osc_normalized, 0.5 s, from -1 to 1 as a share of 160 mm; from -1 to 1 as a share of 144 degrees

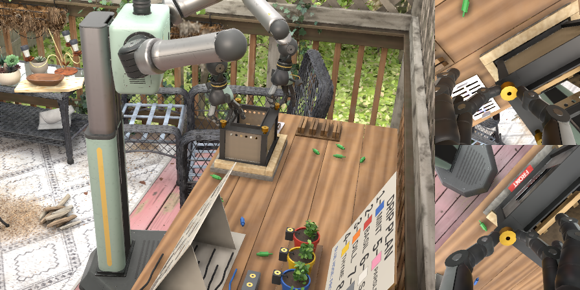R 355 -87 200, 11 10 -99, 80 58 15, 19, tips 0 -19 144, 23 78 145, 0 18 147, -23 77 145. L 567 89 198, -12 -9 -99, -73 -67 15, 20, tips 0 21 145, 23 -78 145, 0 -16 145, -23 -77 145. Base. Camera 383 -1986 1113, -2 88 -47, 100 3 2

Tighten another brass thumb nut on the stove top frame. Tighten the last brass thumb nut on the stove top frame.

[-0.009, 0.007, 0.015, -0.034, -0.029, 0.297, 0.61, 0.000, -0.055, 0.014, 0.000, 0.006, -0.003, 0.000, 0.072, 0.020, 0.000, 0.006, -0.003, -0.003, 0.003, 0.016, 0.038, 0.029, 0.296, 0.61, 0.000, 0.056, 0.007, 0.000, -0.008, -0.003, 0.000, -0.070, 0.016, 0.000, 0.000, 0.000, 0.000, 0.000, 0.000]
